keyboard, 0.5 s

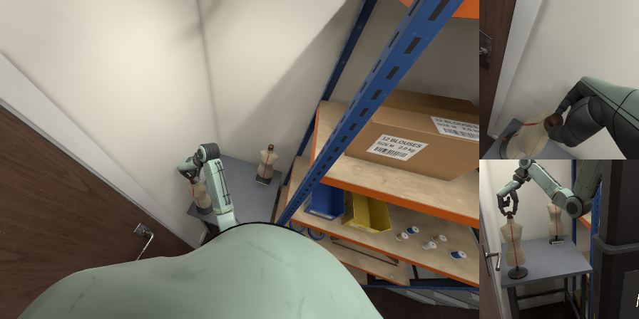R -239 699 419, 0 100 0, -94 0 35, 14, tips 19 33 149, 21 79 151, 8 53 84, -13 51 75. Base. Head 21 52. Camera 1085, 0 79 61, 100 0 0

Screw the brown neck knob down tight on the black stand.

> z3 thumb -15 -7 1 index 12 7 1
